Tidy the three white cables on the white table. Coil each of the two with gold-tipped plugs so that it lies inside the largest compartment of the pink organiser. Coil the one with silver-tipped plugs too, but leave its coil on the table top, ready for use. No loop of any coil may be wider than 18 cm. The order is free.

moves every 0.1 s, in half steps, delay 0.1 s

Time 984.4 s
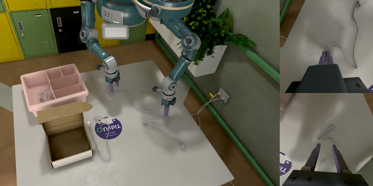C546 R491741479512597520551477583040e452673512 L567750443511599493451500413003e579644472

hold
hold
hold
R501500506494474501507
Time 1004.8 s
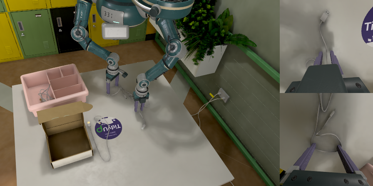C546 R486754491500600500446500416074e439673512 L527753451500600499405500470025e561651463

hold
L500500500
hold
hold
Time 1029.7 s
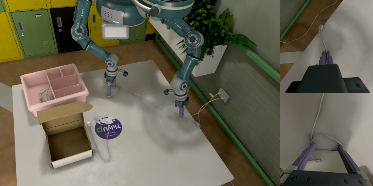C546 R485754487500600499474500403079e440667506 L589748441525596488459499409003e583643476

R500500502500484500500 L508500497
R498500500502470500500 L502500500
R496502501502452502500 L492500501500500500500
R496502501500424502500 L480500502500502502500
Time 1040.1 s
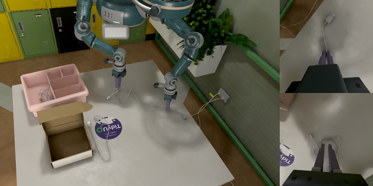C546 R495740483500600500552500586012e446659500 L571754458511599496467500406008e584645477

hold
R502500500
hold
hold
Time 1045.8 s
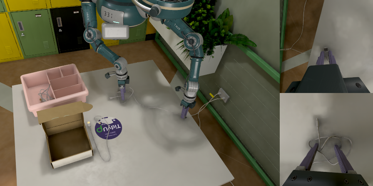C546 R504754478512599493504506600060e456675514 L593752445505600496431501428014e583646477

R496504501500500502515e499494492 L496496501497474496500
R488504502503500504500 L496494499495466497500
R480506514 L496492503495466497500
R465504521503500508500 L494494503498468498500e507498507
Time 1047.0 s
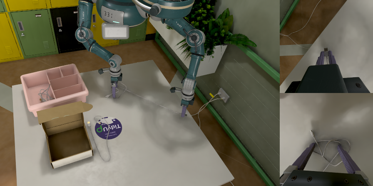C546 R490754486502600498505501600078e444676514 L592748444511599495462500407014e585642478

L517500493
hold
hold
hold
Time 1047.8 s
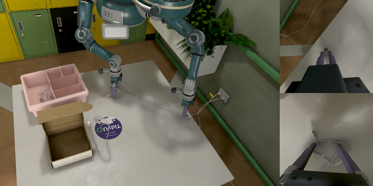C546 R490754486502600499506501600078e444676514 L593748444511599495462499407014e585642478

R489506506503402506500 L468500514501500504500
R493506505503382504500 L466500512501500504500
R495506507503380504500 L473500509503500504500
R498506509503380504500 L483498505
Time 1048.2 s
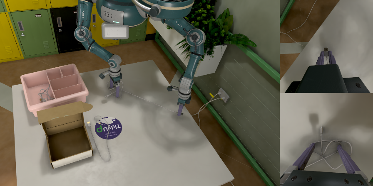C546 R489754485501600498445502584077e444673512 L585748446507600496462499408014e585642478

R496506509503380504500 L489500504500500500500
R495506507503380504500 L489500504500500502500
R495504507505382503500 L485500505500502502500
R496504509505382505500 L475500509503502504500
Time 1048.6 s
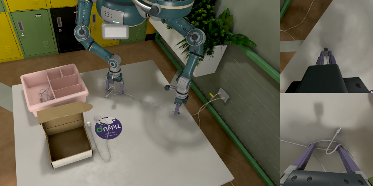C546 R490754485501600498401502514077e444669508 L581748447505600497462499408014e585641478

R494506509503382506500 L465502510503502506500
R493506507501382504500 L457502512503502506500
R491506508503380504500 L454502515503502506500
R492506510503380506500 L450500517501502504500
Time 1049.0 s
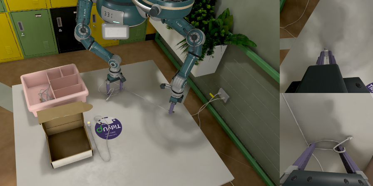C546 R490754485502600499423501436077e445666505 L572749450500600500460500408014e585642477

R491506508501380506500e507494495 L450500515501502504500
R489506508501378504500e502504502 L452502513501502504500e489500486
R489506508501380504500e501504504 L453502511500502502500
R489506506499380504500e502504502 L459500510500504502500
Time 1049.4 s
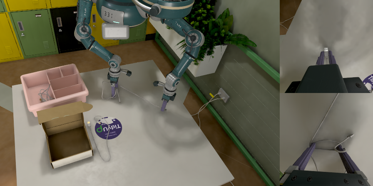C546 R490754486502600500497500400076e445664503 L561749453497600501459499409014e583642476

R491506504499380504500e504502499 L467502508
R490506502499380504500e502502502 L472502503500504500500
R488506502497380505500e501504504 L475500498500504500500
R488506502497380505500e500502502 L481500497
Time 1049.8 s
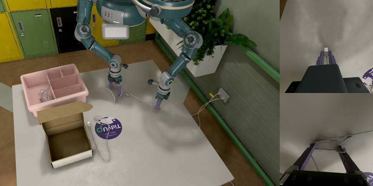C546 R490754486502600501573499431076e446664503 L553749455495600501456499410014e581643473

R490506500498382502500e500502500 L482500499500504500500
R491506498498380502500 L474500501502504500500
R492506499498380502500e498502502 L466500504502504502500
R494506499498382500500e496504503 L459500508500504502500
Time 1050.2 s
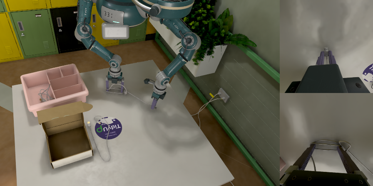C546 R490754486500600500600500509075e446663503 L547749456494600503454500411014e579644472

R494506501500382500500 L454502513500504502500
R496506501500380500500 L450502513500504502500
R498506502500388500500 L454500513500504502500
R499506504502426500500 L473500507
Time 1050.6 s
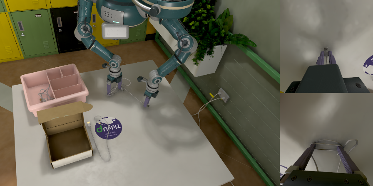C546 R489754486500600499561501579075e447662502 L536749460491600505451500413014e575646469

R499504504502468500500
hold
hold
hold
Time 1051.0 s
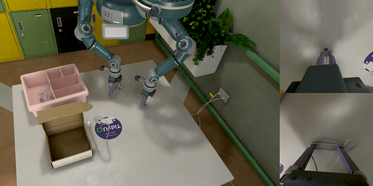C546 R489754486500600499543501590075e447661501 L533749461491599505450500413014e573647468

hold
hold
R497502507502498502500 L502500500500498500500
R497502507502500502490 L499500506501496504500
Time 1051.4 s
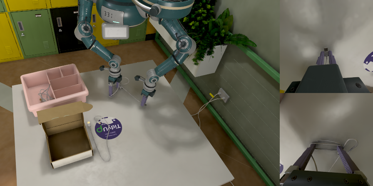C546 R489754486500600499543501590075e447661501 L533749461491599505450500413014e573647468

R497502505502504502500 L505500513503492508500
R497502505500506500490 L512502518506488511500
R499502504500508500500 L516504519506486513500
R500502502500508500490 L518504521506486513500
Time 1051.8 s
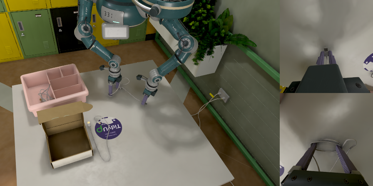C546 R489754486500600499546500589065e447661501 L534750464484598507456500410014e576647470

R504500499500508500490 L516502519506488513500
R504500499500508500490 L511502516506490513500
R504500499500508500490 L508502511504494511500
R504498499500506500500 L507502507503496508500
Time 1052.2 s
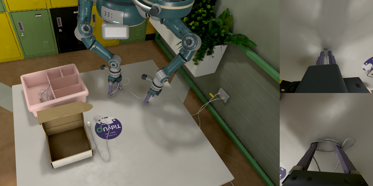C546 R489754486500600500551500586065e447662501 L537750467475596510463500407014e580646474

R502496500500502500460 L505502503501496506500
R500494498 L502502500501498506500
R500480498
R500466500500500500461
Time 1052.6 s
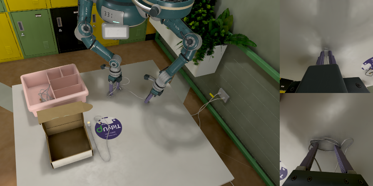C546 R489753486500600500553500585055e447661501 L538751468469595511466499406014e581646475

R500456500
R500452502
R500456500
R500466500
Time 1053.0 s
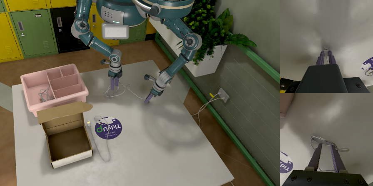C546 R490744486500600499553501585026e444656498 L538750468469595511466499406014e581646475

R500482500
hold
hold
hold
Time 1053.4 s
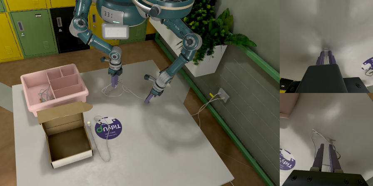C546 R489740486500600500553500585016e442653497 L538751468469595511466499406014e581646475

hold
hold
hold
hold
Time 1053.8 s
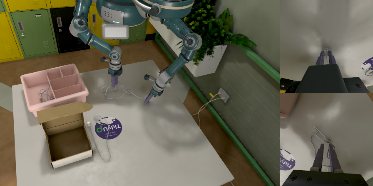C546 R489740486500600500553500585016e442653497 L538750468469595511466499406014e581646475

R501494494497502494497
R501486486494504489500
R498476478492506487500
R498474476490508488500e464492503
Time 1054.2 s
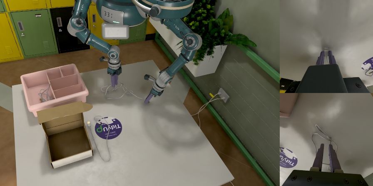C546 R490738484505600497555500584015e440652497 L538750468469595511466499406014e581646475

R499482484492506491500e471508509
Re482520513
R500498498500500498507e488524514
R497488492497504494500e481512510
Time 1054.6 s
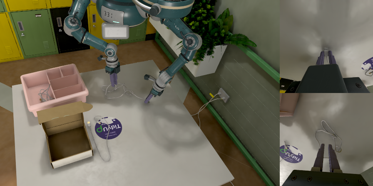C546 R489735482510599492558501582013e434653498 L538750468469595511466499406014e581646475

R496478489494508491517e473504509
R498482490e481502508
hold
R500500500
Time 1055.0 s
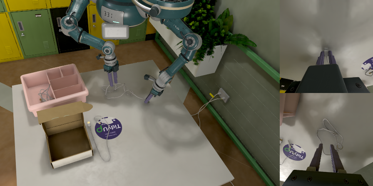C546 R489732480514599490561500580025e430655500 L538750468469595511466499406014e581646475

hold
hold
hold
L504504501498500488500
L506508501494500479500
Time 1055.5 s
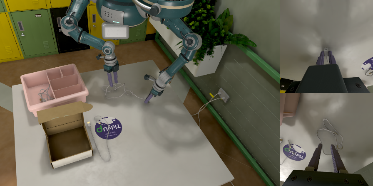C546 R489732480514599490561500580030e430655501 L538751468469595511466499406014e581646475

L504510497489500474500
L504512497489500474500
L502512498489500476500
L500510498492498477520
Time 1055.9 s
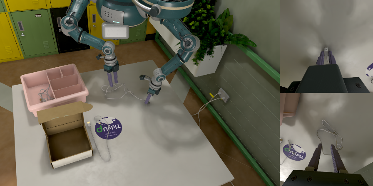C546 R489732480514599490561500580030e430655501 L539752468484599506465500406014e578648473

L500506498
L500502498497500496500
hold
hold
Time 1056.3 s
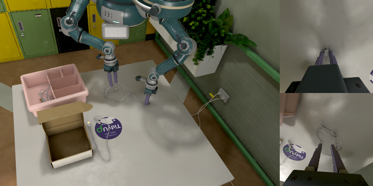C546 R489732480514599490561500580030e430655501 L539754468496600501466499406023e575650472

hold
L500498500
L500482500
L502462502503500504500
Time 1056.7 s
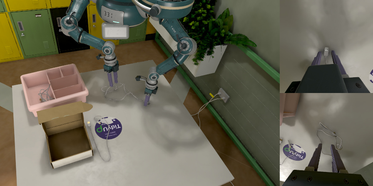C546 R489732480514599490561500580030e430655501 L539754468496600500466499406034e576650472

L523444506
L549436513501500504500
L582442527500500502500
L607454537500500498500
